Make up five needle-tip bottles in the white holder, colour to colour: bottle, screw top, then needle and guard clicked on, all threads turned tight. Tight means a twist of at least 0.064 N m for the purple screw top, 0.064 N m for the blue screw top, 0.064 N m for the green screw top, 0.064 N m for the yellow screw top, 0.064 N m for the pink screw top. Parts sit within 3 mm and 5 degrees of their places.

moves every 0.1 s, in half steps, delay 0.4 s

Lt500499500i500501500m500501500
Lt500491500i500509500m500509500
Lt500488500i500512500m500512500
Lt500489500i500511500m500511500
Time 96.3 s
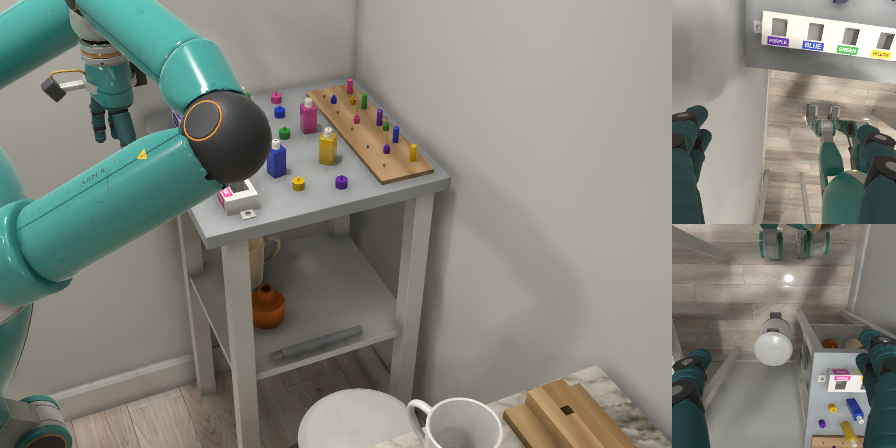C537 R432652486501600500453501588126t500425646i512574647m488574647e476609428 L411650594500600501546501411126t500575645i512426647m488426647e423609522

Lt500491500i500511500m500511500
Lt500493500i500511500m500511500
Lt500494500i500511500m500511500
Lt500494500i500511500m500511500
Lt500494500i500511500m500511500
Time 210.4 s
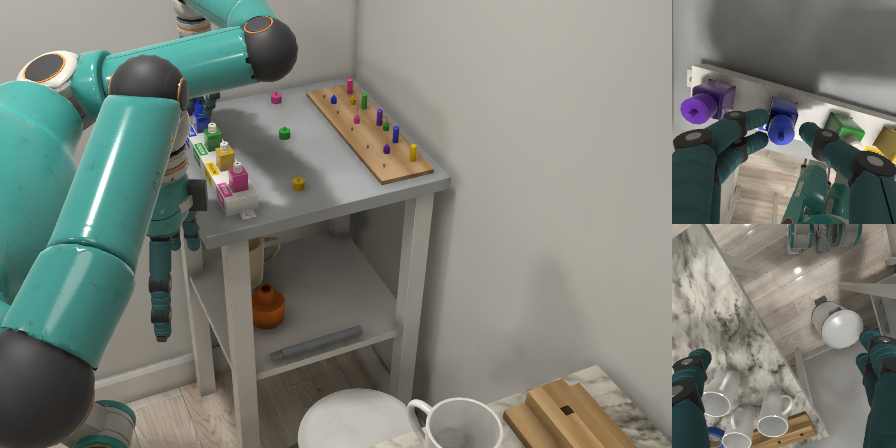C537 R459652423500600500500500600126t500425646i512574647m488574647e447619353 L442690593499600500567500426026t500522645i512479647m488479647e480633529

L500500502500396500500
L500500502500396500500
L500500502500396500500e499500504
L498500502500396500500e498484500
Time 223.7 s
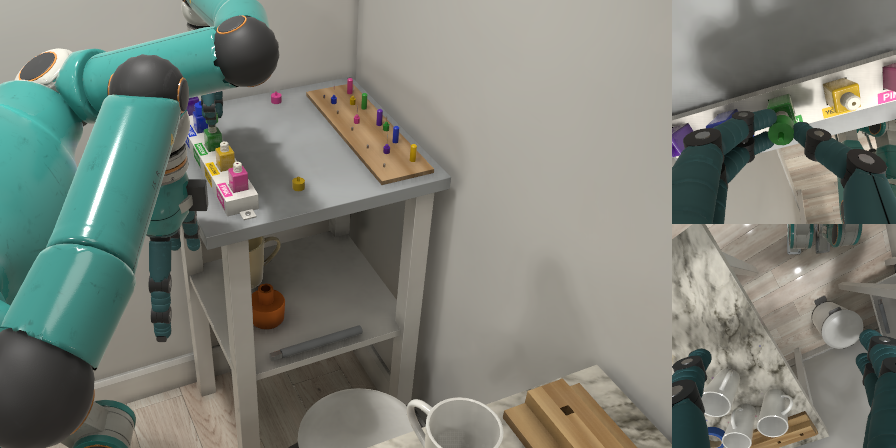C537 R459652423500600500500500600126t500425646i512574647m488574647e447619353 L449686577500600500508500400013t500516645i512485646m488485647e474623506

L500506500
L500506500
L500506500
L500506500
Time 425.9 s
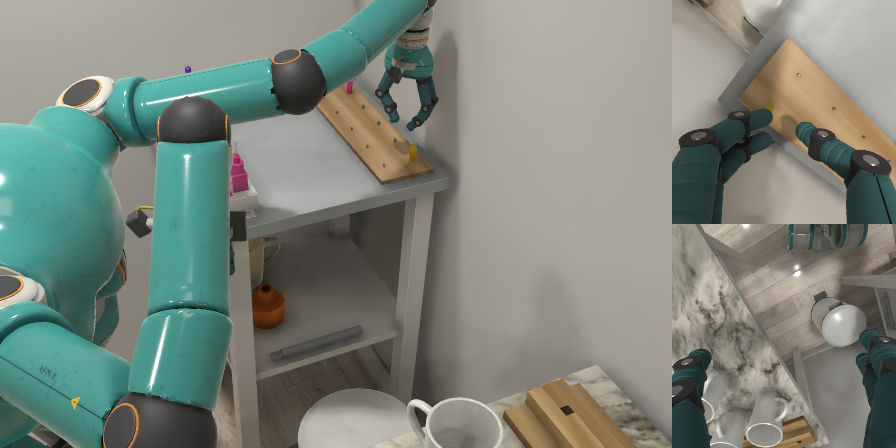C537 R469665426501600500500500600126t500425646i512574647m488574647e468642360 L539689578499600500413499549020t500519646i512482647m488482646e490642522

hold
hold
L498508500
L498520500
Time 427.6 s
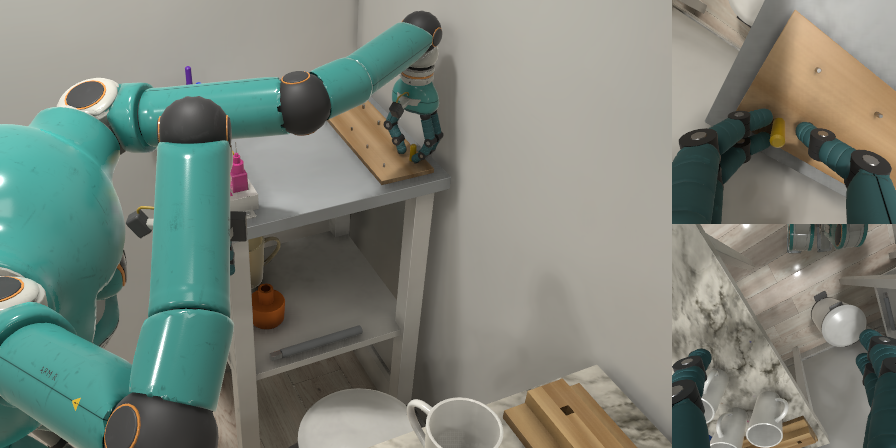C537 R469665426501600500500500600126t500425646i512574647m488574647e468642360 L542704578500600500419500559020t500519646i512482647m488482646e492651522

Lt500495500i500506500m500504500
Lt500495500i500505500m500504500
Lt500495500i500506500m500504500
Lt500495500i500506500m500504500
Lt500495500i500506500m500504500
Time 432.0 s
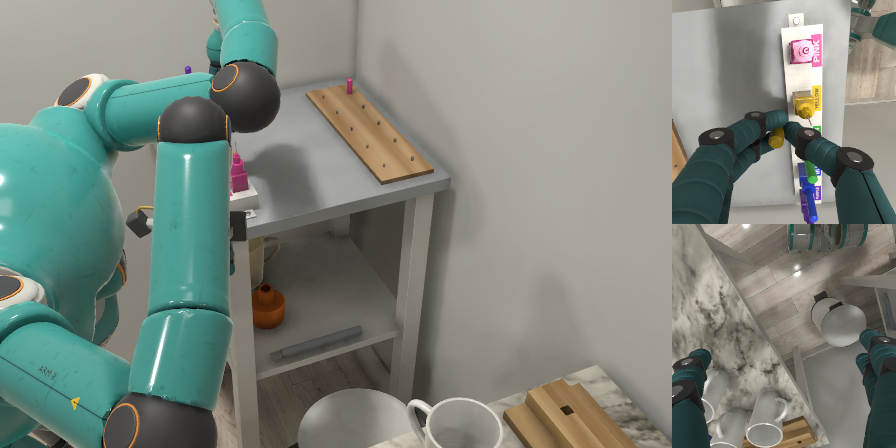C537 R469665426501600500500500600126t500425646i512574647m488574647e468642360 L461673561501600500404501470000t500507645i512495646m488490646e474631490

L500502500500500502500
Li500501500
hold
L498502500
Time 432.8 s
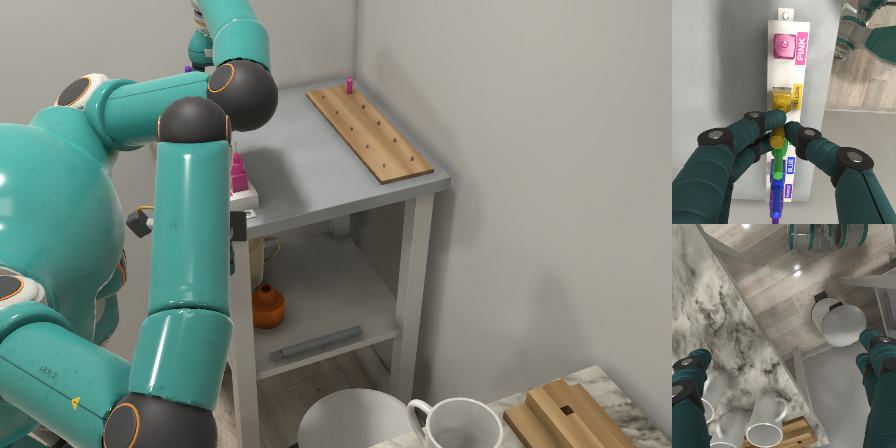C537 R469665426501600500500500600126t500425646i512574647m488574647e468642360 L456674560500600500409500459000t500508646i512494647m488490646e474630489

L500510500
L500510500
L500510500
L500512500
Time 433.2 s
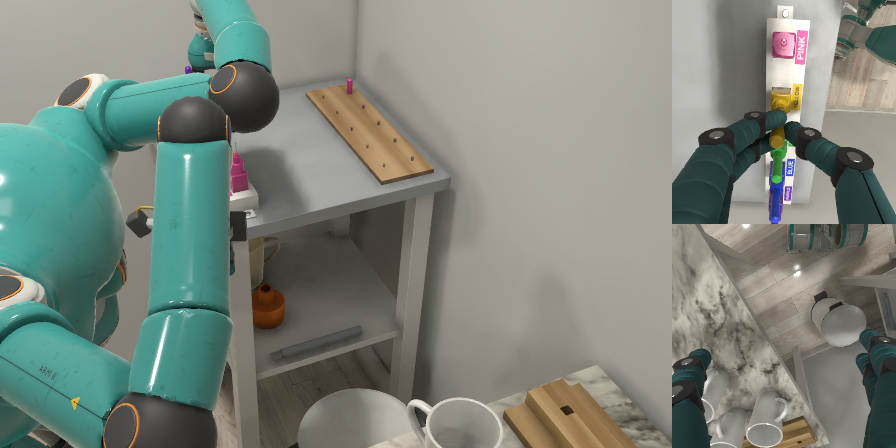C537 R469665426501600500500500600126t500425646i512574647m488574647e468642360 L455676560500600500409500459000t500508646i512494647m488490646e475631489

L500512500
L500510500
L500510500
L500508500
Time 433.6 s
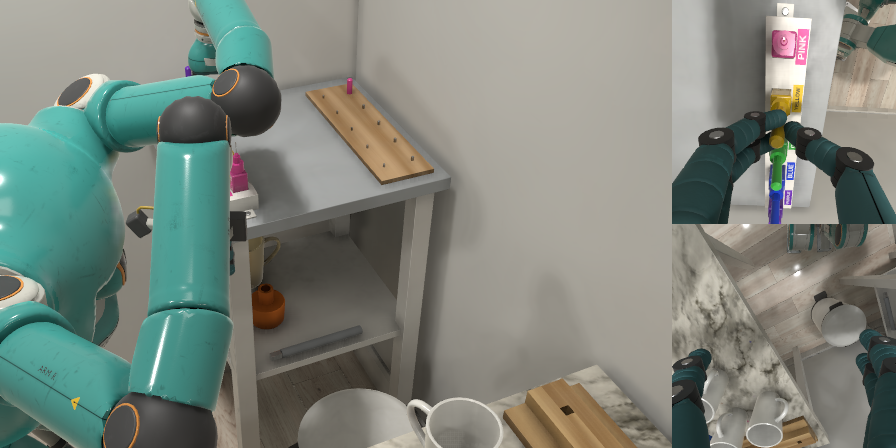C537 R469665426501600500500500600126t500425646i512574647m488574647e468642360 L455678561500600500409500459000t500508646i512494647m488490646e475632489

L500506500
L500506500
L500506500
L500506500
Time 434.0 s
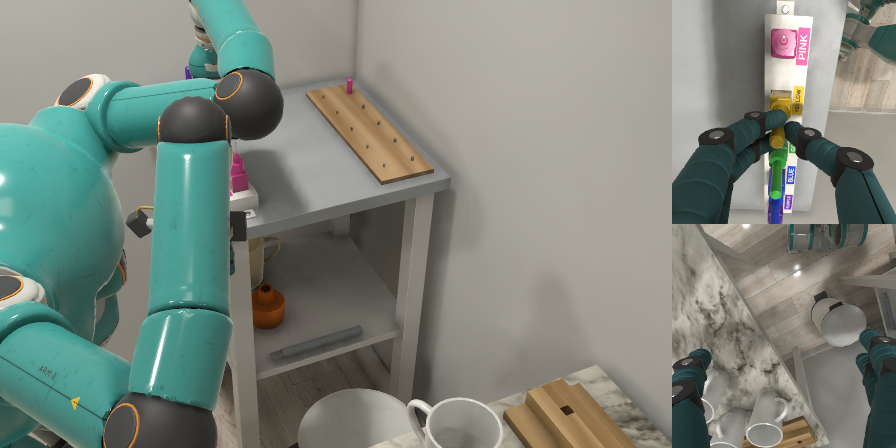C537 R469665426501600500500500600126t500425646i512574647m488574647e468642360 L455681561500600500409500460000t500508646i512494647m488490646e476634489

L500506500
L500506500
hold
L500500500t500496498
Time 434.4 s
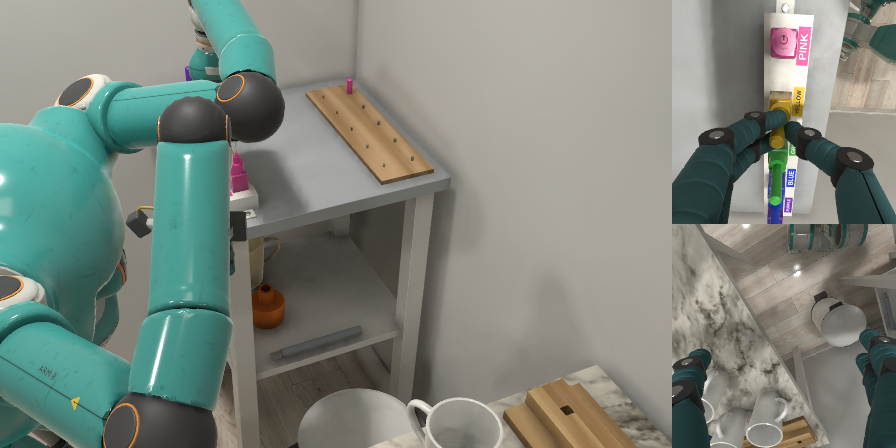C537 R469665426501600500500500600126t500425646i512574647m488574647e468642360 L455682561500600500409500460000t500508646i512494647m488490646e476635489

hold
hold
hold
L500500500
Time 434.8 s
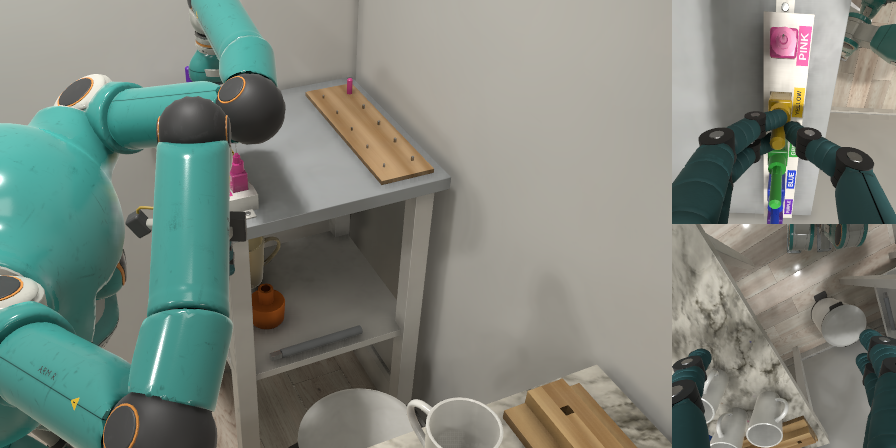C537 R469665426501600500500500600126t500425646i512574647m488574647e468642360 L455683560500600500409500460000t500508646i512494646m488490646e476635489

hold
Lt500498499m500503499
Lt500499500m500501500
Lt500501500i500499500m500499500
Lt500503500i500497500m500497500
Lt500504500i500495500m500496500
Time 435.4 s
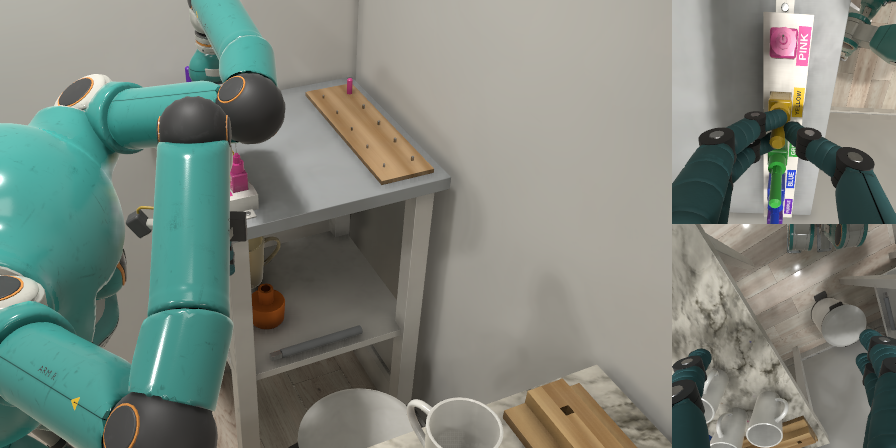C537 R469665426501600500500500600126t500425646i512574647m488574647e468642360 L455683560500600500409500460000t500508645i512494647m488490646e476635489

Lt500507500i500491500m500494500
Li500490500m500493500
Li500491500m500494500
Li500493501m500495500
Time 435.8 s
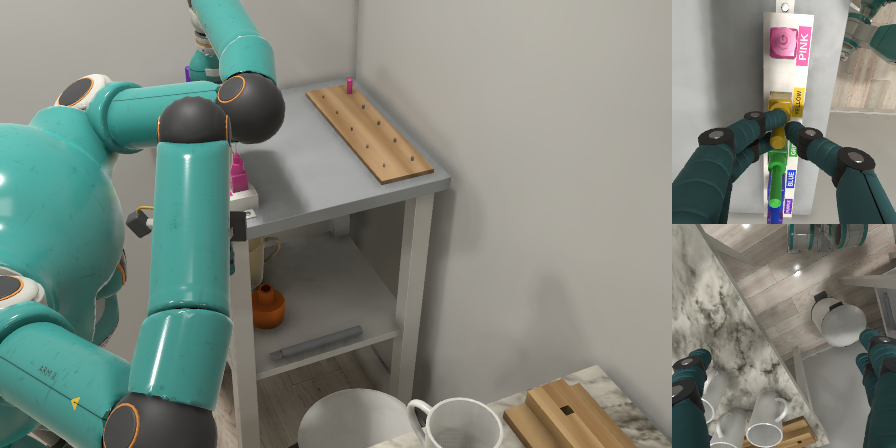C537 R469665426501600500500500600126t500425646i512574647m488574647e468642360 L455682560500600500409500460001t500509646i512494646m488489646e476635489

Li500495501
Li500499500m500501500
Li500502500m500504500
Li500503500m500505500
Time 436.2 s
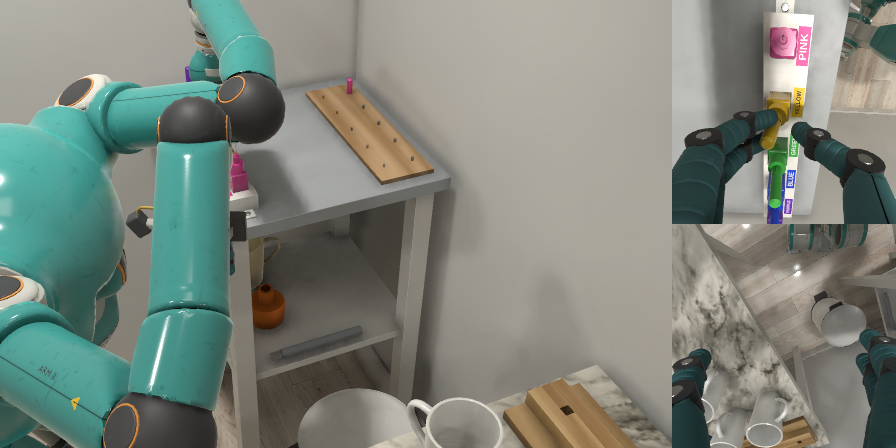C537 R469665426501600500500500600126t500425646i512574647m488574647e468642360 L455683560500600500409500460015t500516646i512485646m488482646e476635489

Li500503500
L500494500
L500484500
L502476500
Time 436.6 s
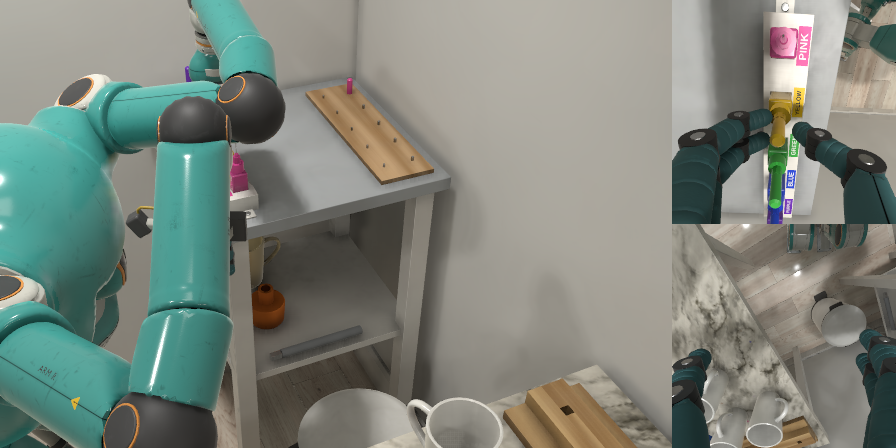C537 R469665426501600500500500600126t500425646i512574647m488574647e468642360 L455683560500600500409500460017t500516646i512482647m488481646e476635489

L502470500
L504470501
L509476504
L515484507
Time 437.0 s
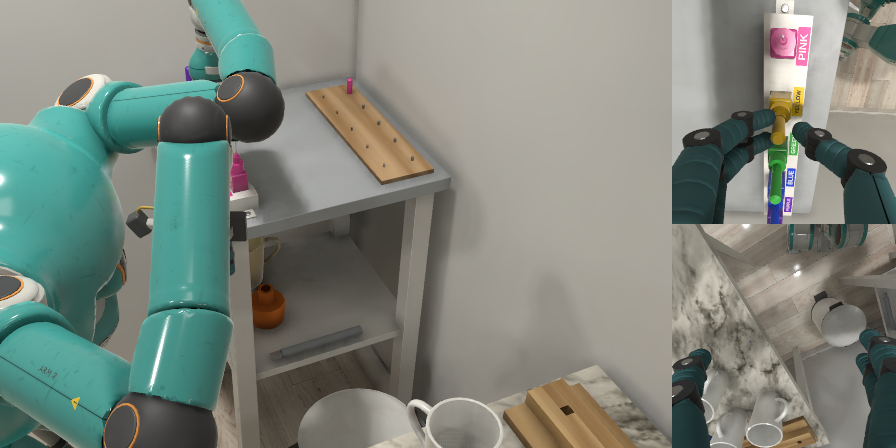C537 R469665426501600500500500600126t500425646i512574647m488574647e468642360 L455681560500600500409500460014t500516646i512485647m488484646e476634489

L521494509
L519502506
L511506505
L504508501
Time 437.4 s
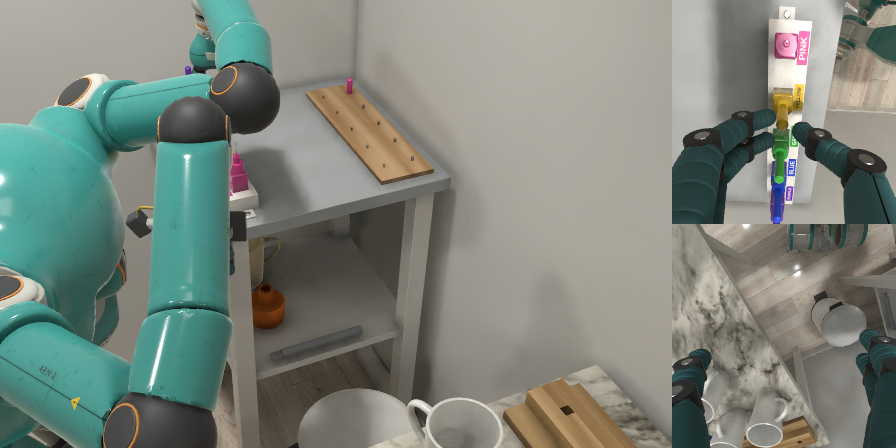C537 R469665426501600500500500600126t500425646i512574647m488574647e468642360 L457674561500600500409500459014t500516646i512485647m488485646e475631490

L500510500
L498510500
L498512500
L498512500t500502501
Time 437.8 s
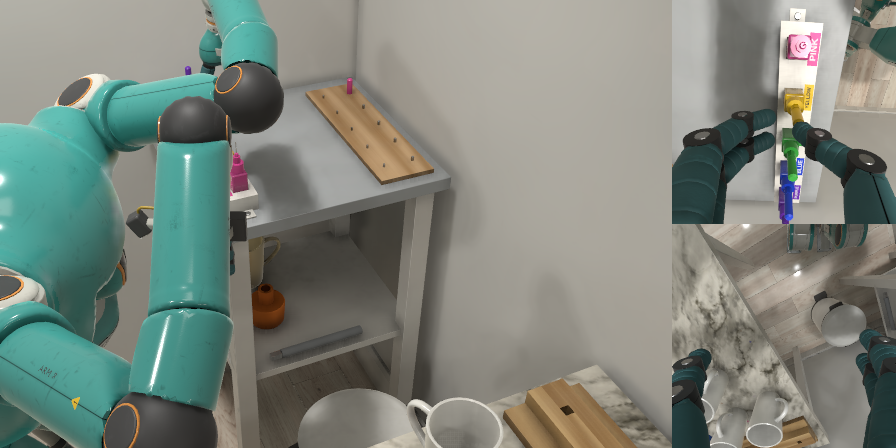C537 R469665426501600500500500600126t500425646i512574647m488574647e468642360 L460675562500600500409500459014t500516646i512485647m488485646e476632491

L498514500
L498514500t500504502
hold
Lt500506503
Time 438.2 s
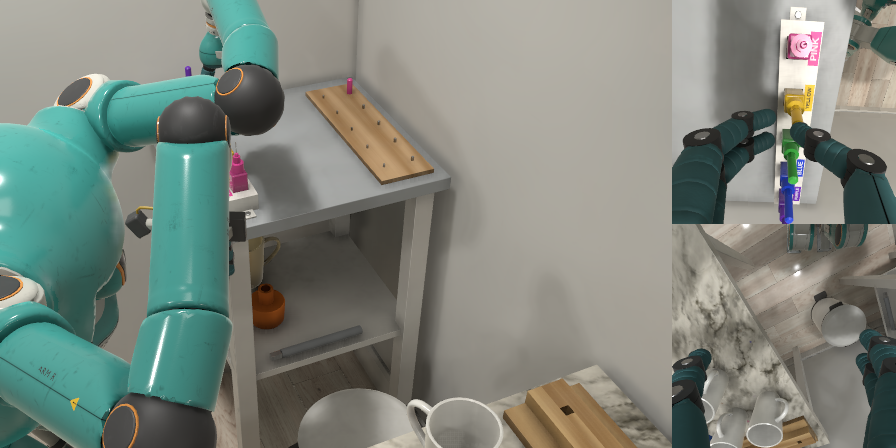C537 R469665426501600500500500600126t500425646i512574647m488574647e468642360 L460676562500600501409500460012t500514644i512485647m488485646e476633491

hold
Lt500507504
L500506500t500511504i500497500m500497500
L500492500t500513504
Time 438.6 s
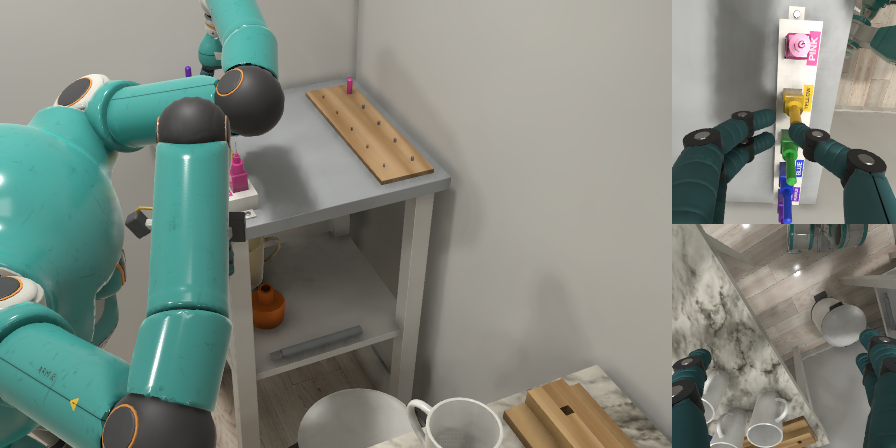C537 R469665426501600500500500600126t500425646i512574647m488574647e468642360 L459676562499600501409500460011t500513643i512485647m488485646e476633491

L505482507498504498500t500512503
L515474522500510498500t500504501
L527482543500516500500t500497498
L543502565500522500500t500494498
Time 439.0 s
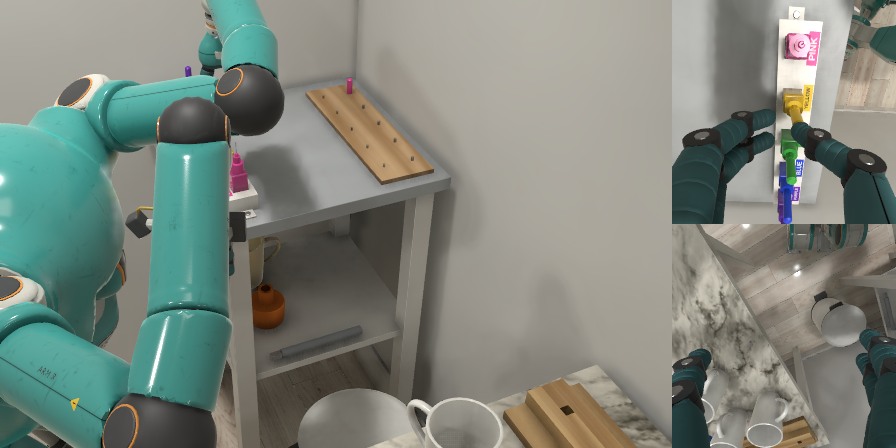C537 R469665426501600500500500600126t500425646i512574647m488574647e468642360 L459675562499600500409499460016t500517646i512484647m488484646e476633491

L554516580500526498500
L558524585500528498500
L558526585500528500500
L557526585500528498500e518498574
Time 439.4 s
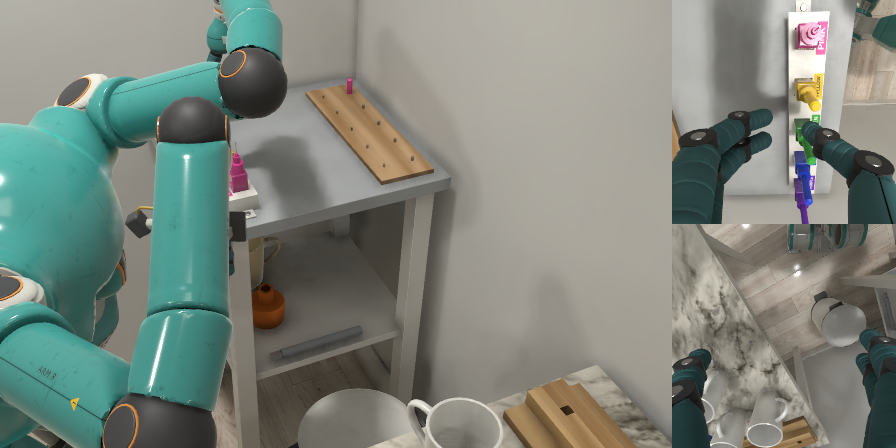C537 R469664426501600500500500600126t500425646i512574647m488574647e468642360 L464672569500600500405500468024t500523647i512482647m488482646e477629496

L556528587500526498500e513498577
L558528587502526498500
L558526587502528498500
L557526585500528498500
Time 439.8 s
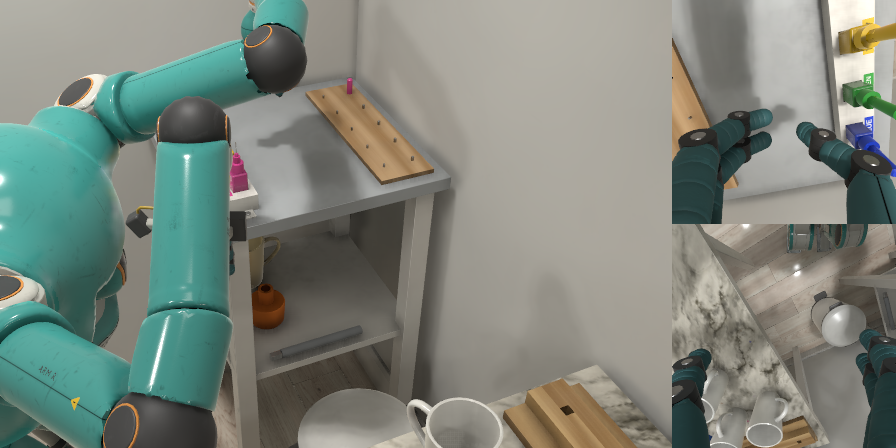C537 R469665426501600500500500600126t500425646i512574647m488574647e468642360 L476677588499600499401499489021t500520646i512482647m488482646e483628512

L557526585500528498500
L558526587502526498500
L558526587502526498500e489522594
L558526587500528498500e479524602
